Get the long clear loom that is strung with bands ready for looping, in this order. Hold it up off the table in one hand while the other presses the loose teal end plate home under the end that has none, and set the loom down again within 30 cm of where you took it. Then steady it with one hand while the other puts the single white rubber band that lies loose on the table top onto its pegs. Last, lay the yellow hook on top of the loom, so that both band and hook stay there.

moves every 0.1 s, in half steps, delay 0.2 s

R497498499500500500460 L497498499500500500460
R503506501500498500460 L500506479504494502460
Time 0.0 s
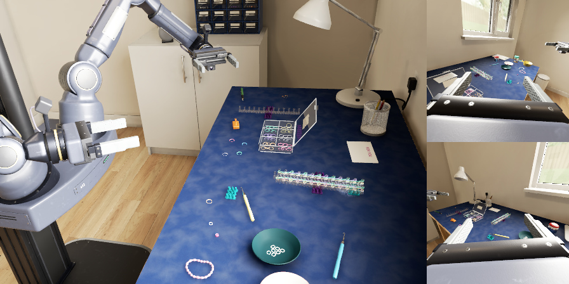C530 R452591423591507541542490410110e358520409 L500604551535507406406496465110e428545585

R514520504502494499460 L503520450509486508460
R525534504503490501500 L505536416515480514460
R534542503504488500460 L507546397518474520471
R538548506504486500460 L507552388522470522500
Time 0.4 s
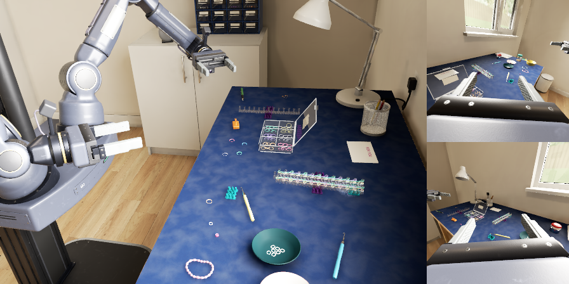C530 R454593424590507544544490411090e361521406 L501607544540512409409494459080e427542583

R541554507504484500472 L506554386522468522500
R541556507503482501500 L506554386522468522500
R542556508503484501500 L505552389522468522500
R539550508503486501500 L504548399521472520500
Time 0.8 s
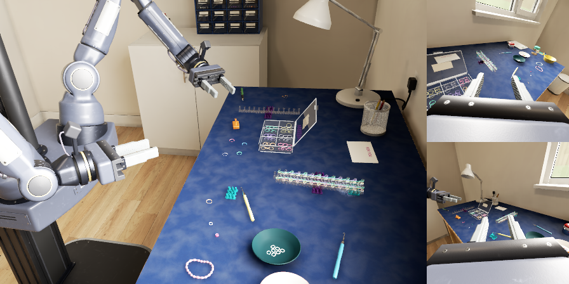C530 R461602425585506552552492415040e377528394 L502616525553528420419489443058e425536575

R535544508504486500500 L501544409520474519500e536492435
R531542505504488500500 L500542417517476518500e539486411
R525536504503490501500 L500534428516480516500
R521530504501492502500 L500528440512482514500
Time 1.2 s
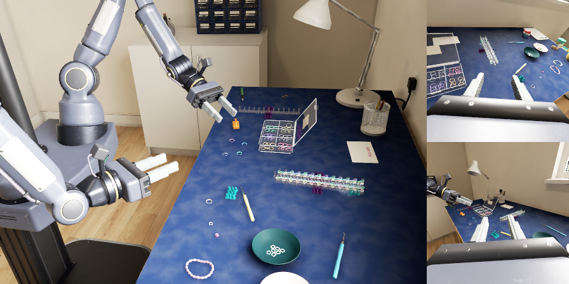C530 R470614426578504562562495422040e392539385 L504627501562549439436488424058e431534566

R518524503500492500500 L502520451510484510500
R519524505502492499500 L501522453509484508500
R518524503502492499500 L502524451508486509500e500492380
R519524505503494501500 L501524449509486511500e482492349
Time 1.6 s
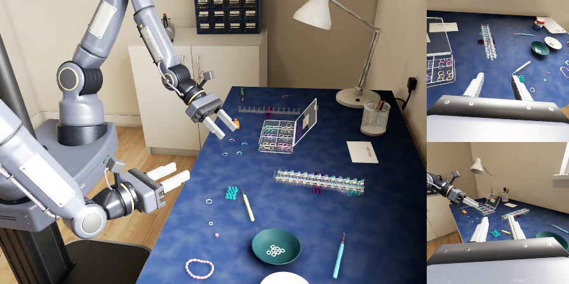C530 R475620427574504567567496426040e399546382 L504633489564560451446490416058e435531547

R519526505503492501500 L500522444510484510500e465500335
R521528504503492501500 L501522442512484509500e457512342
R524530505500490500500 L500526440513482511500e454524356
R529536506502490499500 L500528433514480513500e454536367
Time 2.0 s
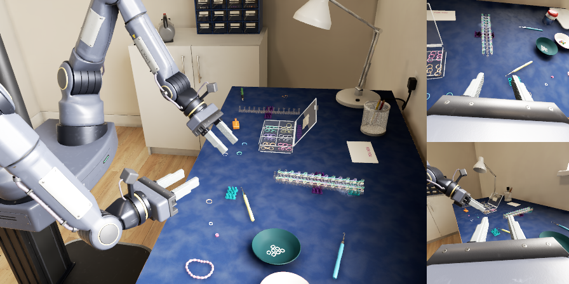C530 R480626428570502571571498430040e405552380 L504639478564568463456492411058e433530519

R535546508503486501500 L499536427514478513500e460546382
R535546508503486501500 L499542434511482512500e476552406
R532540507503488501500 L498546448510486510500
R525530507503492501500 L497550471506490506500
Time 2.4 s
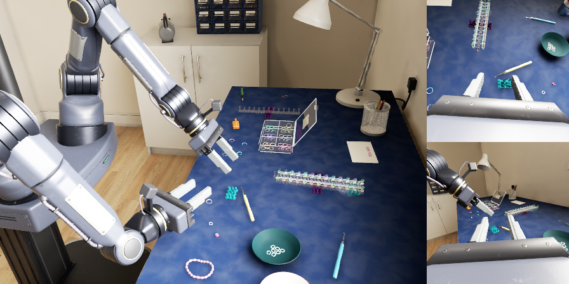C530 R486634428564501577577499436040e413562379 L504646464561576478469497405058e423537492

R516522504500494500500 L497552488
R506510503 L498534501
R502502503500500500500
L498498504500500500500
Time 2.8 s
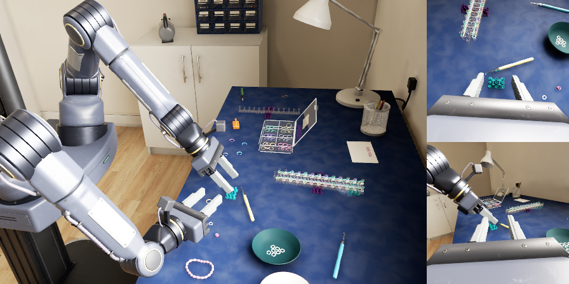C530 R491640429559500581581500441040e419571380 L504656458559579485475500403058e422547480

R498498501500500500500
hold
hold
hold
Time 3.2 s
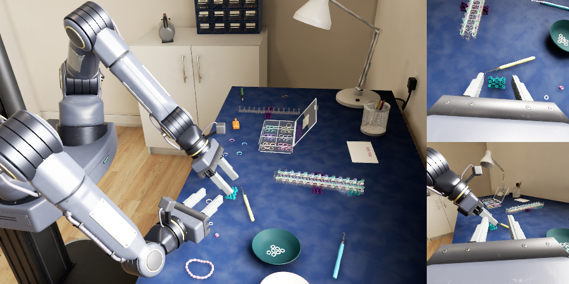C530 R491641429559500581581500441040e419571380 L504656458559579485475500403058e423548479

hold
R498496504 L499496503
hold
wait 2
L498500501
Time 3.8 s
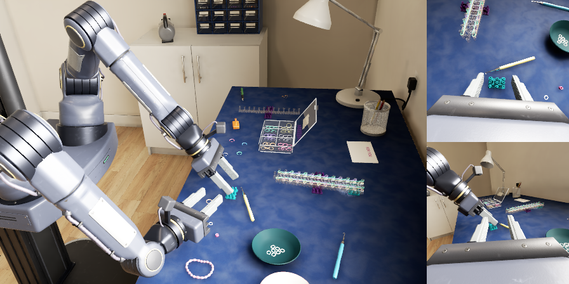C530 R491640429559500581581500441040e419571380 L504656458559579485475500403058e423548479

L499504503
L499508503500498500500
L499510503
L498510501500496500500
L499510503
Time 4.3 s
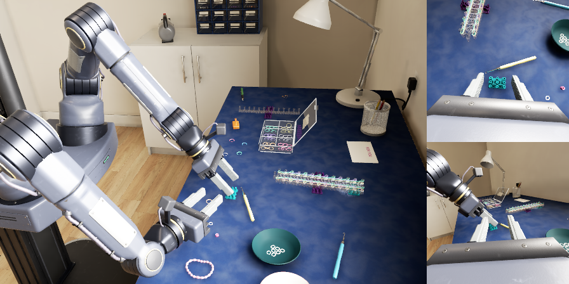C530 R491640429559500581581500441040e419571380 L504657459559579485476500403058e423548479

L499512503
L500512504
L499512503
L499508503
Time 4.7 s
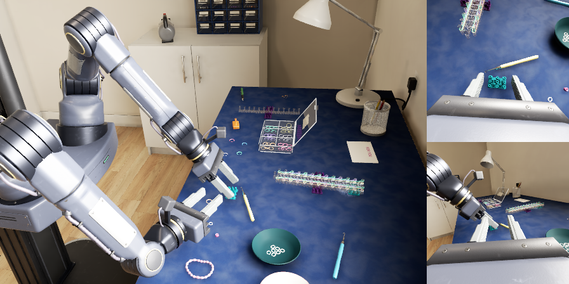C530 R491640429559500581581500441040e419571380 L504660459559579486477500403058e423551477

L498506501
L498504501
L498504501
L499506503
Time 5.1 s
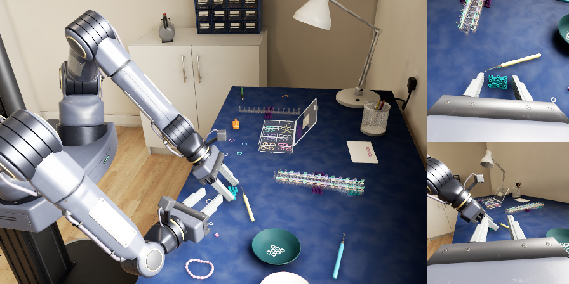C530 R491640429559500581581500441040e419571380 L504662459559579486477500403058e423552476

L499506503e499510491
Le497510490
L498498501e503500501
hold
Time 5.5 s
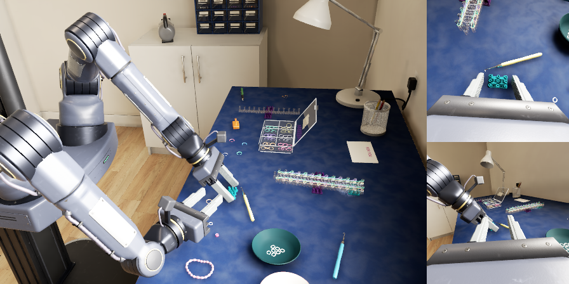C530 R491640429559500581581500441040e419571380 L504663459559579486477500403058e423553475

hold
hold
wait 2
L499498503500500500460
L499498503500498500460
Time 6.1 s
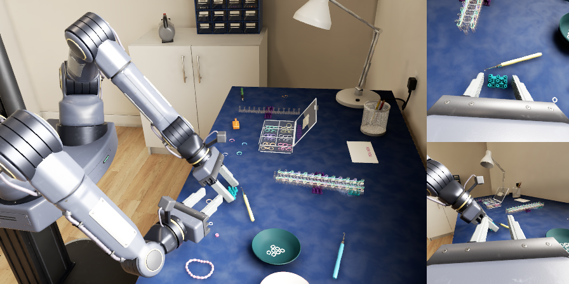C530 R491640429559500581581500441040e419571380 L504663459559579486477500403058e423553475

L501498502500498500460
hold
L498500501500500500460
L498500501500500500490
L498500501500500500490
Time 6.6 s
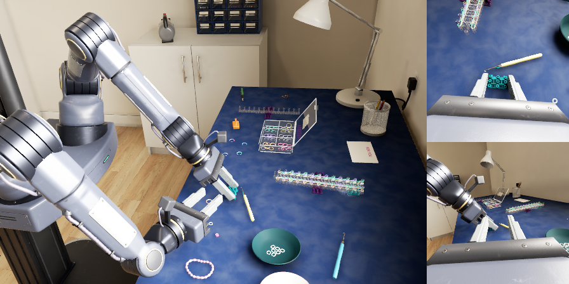C530 R491640429559500581581500441040e419571380 L505663459559579487478500402041e423553475

L499492503500500500490
L499482503
L498474501
L498474501
L498480501
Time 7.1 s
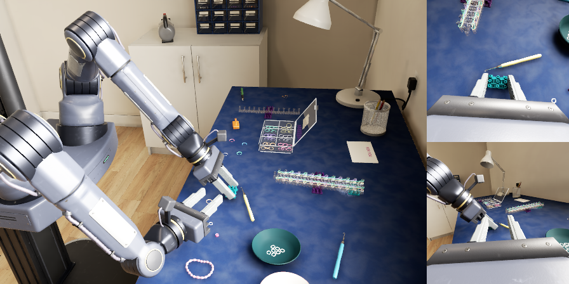C530 R491640429559500581581500441040e419571380 L505661459559579487478501402040e423552476

L499488503
hold
hold
hold
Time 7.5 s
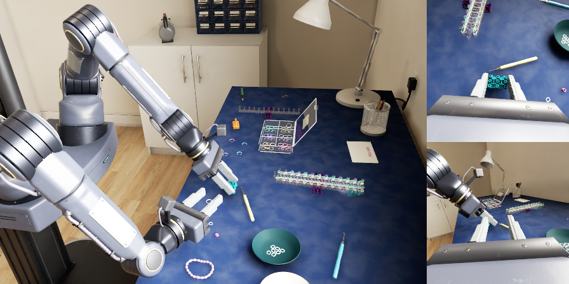C530 R491640429559500581581500441040e419571380 L504658458559579487478501402040e422549478

L498478501
R501498506 L498456501
R513498523 L497434502
R529500543 L498426501498504501500e504446562
R544500565 L500420493498512501500e518442587
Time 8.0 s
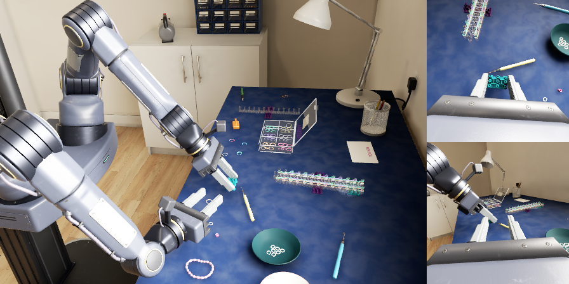C530 R491640430559500581581500441040e419571380 L505653458559579487478501402040e422546480

R554500577 L505420485500520500500e533448601
R555502579 L508434474500530500500
R551500572 L509452467499538498500
R540502558 L508474470499538498500
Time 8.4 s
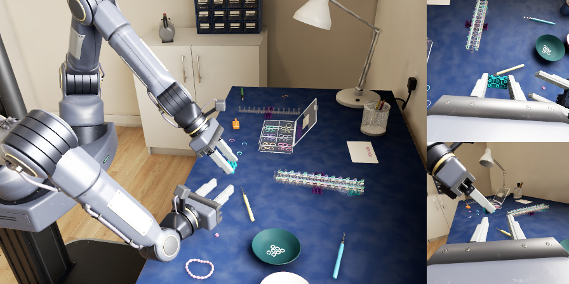C530 R498641439559500581581500441040e425573385 L505640457558580483473500404040e424535495

R528500541 L506486474500532500500
R516500523 L504498479500524500500
R505498509 L503508485498518501500
L499518491498512501500
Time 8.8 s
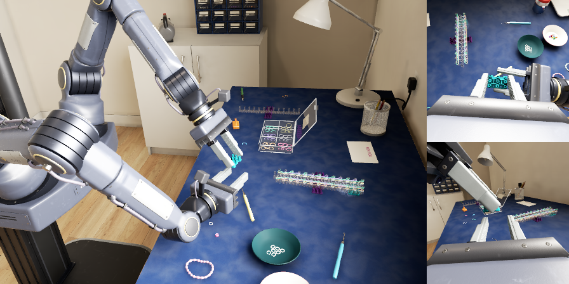C530 R508641452559500581581500441040e431577391 L506632451553579470450501413040e433533510

L498522497
L497526499
L497524502
hold
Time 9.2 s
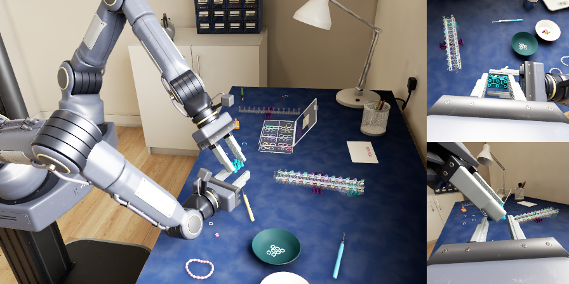C530 R509641454559500581581500441040e432577392 L507635448549579464441500420040e438536513

L498504501
hold
hold
R497498502
R498498504500500500460
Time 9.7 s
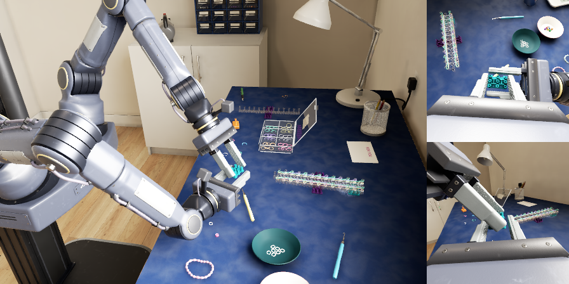C530 R509641454559500581581500441040e432577392 L507638448549579464441500419040e439537511

hold
hold
hold
hold
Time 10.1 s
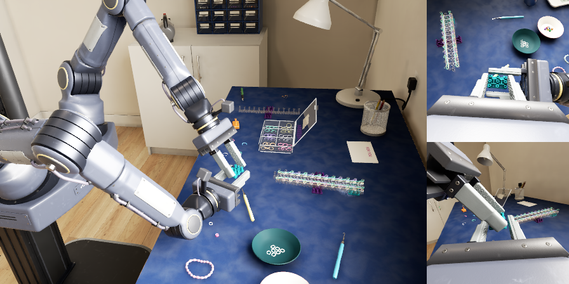C530 R509641454559500581581500441040e432577392 L507638448549579464441500419040e439537511

R497498502 L498498501499500498500
hold
L498498501
hold
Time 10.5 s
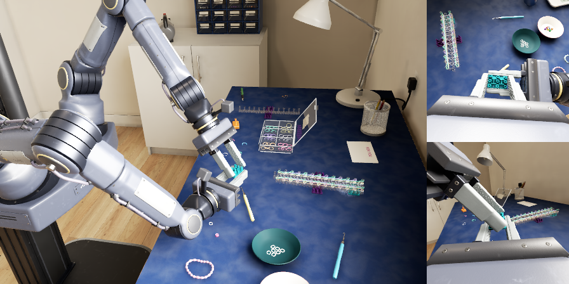C530 R509641454559500581581500441027e432577392 L507638448549579464441500419040e439537511

hold
hold
hold
L498498501500500500515
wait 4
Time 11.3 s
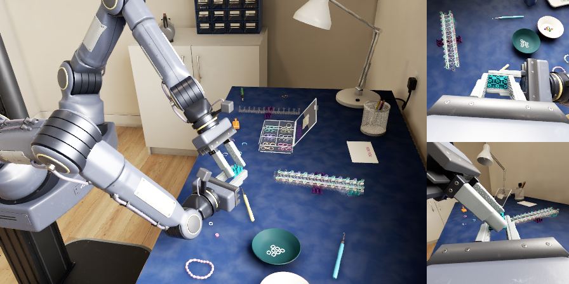C530 R509641454559500581581500441027e431577391 L507638448549579464441500419040e438537511

hold
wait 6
L501496502
L514478508499498498500
L532466516499494498503
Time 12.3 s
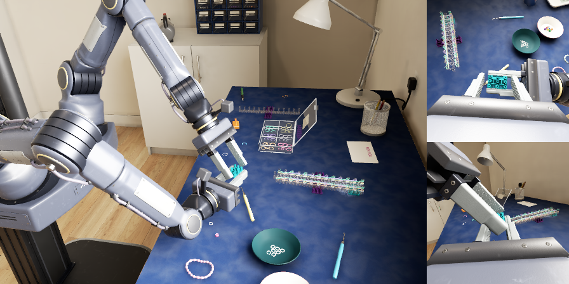C530 R509641454559500581581500441027e431577392 L507638448549579464441500419055e438537511

L564482530498486497500
L594512543497480495500
L608534551497478495500
L614540554497478495500
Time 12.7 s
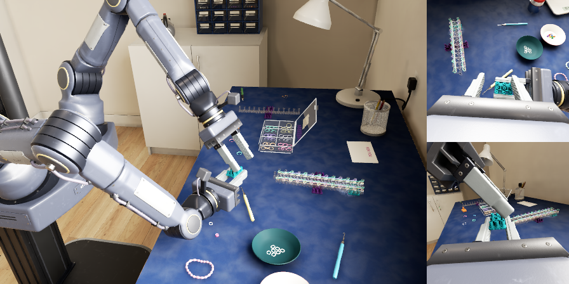C530 R509641454559500581581500441027e431577392 L512634450551579465443500418055e441538514

L609538553497478495500
L600536546497478495500e545566490
L587534540497482495500
L566534531500486496500
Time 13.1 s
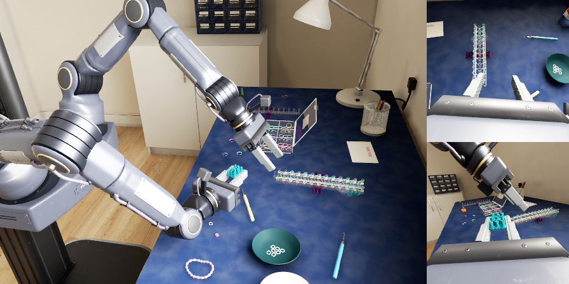C530 R509641454559500581581500441027e431577391 L536642461559576473458500409058e452549515

R498498501 L540538521500492496500
L519542510499496498500
L506530503499498498500
hold
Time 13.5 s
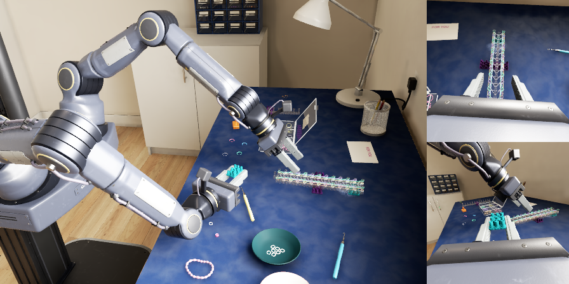C530 R509641454559500581581500441027e431577391 L550648467563575478467500406058e458560513

hold
L496498500
L496502500
L495516499
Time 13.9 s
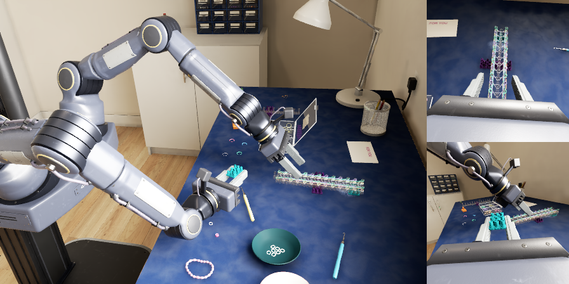C530 R509641454559500581581500441027e431577391 L552653468564574479468500405058e459563511

L492530498
L495534499
L497528499
L498522501
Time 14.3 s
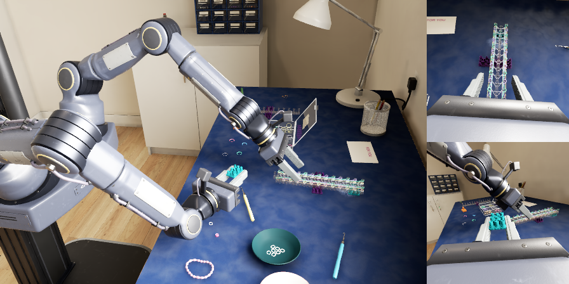C530 R509641454559500581581500441027e431577391 L551657468564574479468500405058e459564510

L498516501500498500460
L498508501500498500460
L498502501500500500460
hold
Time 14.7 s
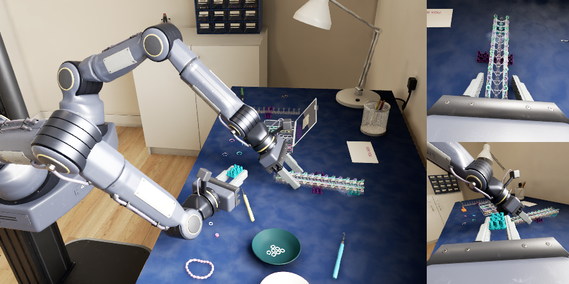C530 R509641454559500581581500441027e431577391 L551662467564574479469500405058e460568507

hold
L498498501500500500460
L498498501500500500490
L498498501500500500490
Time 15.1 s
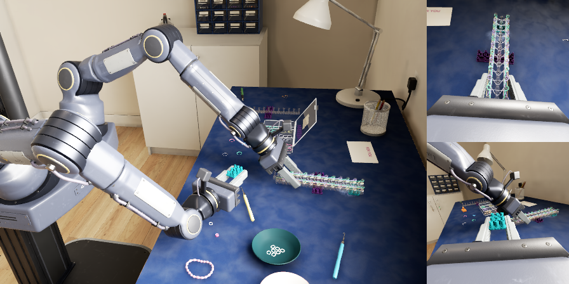C530 R509641454559500581581500441027e431577391 L551662467564574479469500405041e460568507

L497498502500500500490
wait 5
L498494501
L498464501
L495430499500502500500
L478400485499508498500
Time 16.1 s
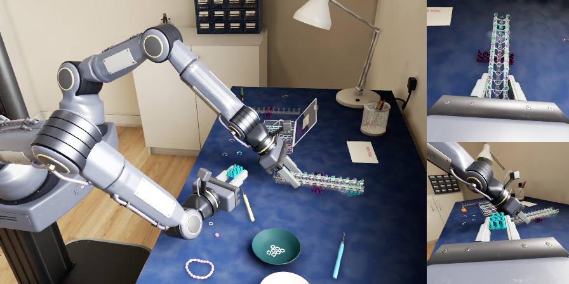C530 R509641454559500581581500441027e431577391 L551662467564574479469500405040e460568507

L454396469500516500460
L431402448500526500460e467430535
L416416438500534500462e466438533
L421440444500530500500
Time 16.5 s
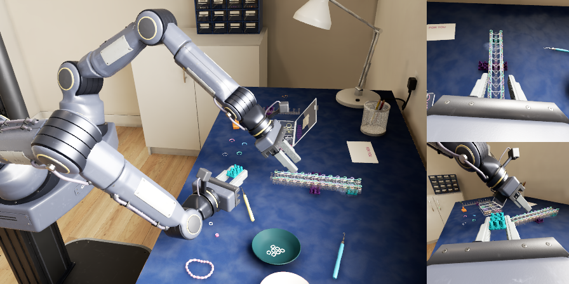C530 R509641454559500581581500441027e431577391 L547645465563574476464500407037e456556513

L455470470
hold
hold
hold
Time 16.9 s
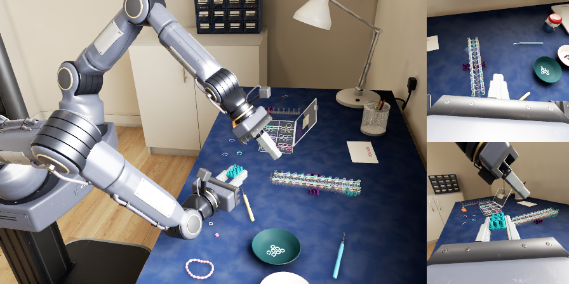C530 R509641454559500581581500441027e431577391 L533632454558574465448500415000e450546518

L516516516500492500540
L536536530500482500540
L550554543500476500540
L555560547500474500540
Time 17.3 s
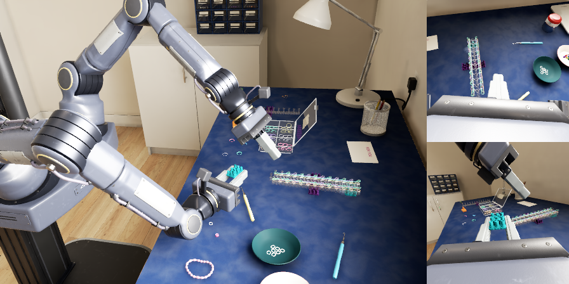C530 R509641454559500581581500441027e431577391 L535634455558574466449500414000e450547517

L551558544500476500540
L541552534500480500533
L524546521500488500500
L509540511
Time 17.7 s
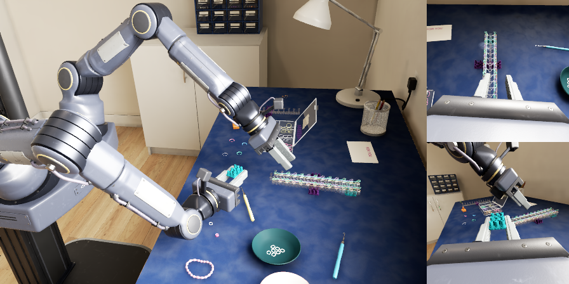C530 R509641454559500581581500441027e431577391 L545645464562575476465500406039e455555511

L500524504499498498500
hold
hold
hold
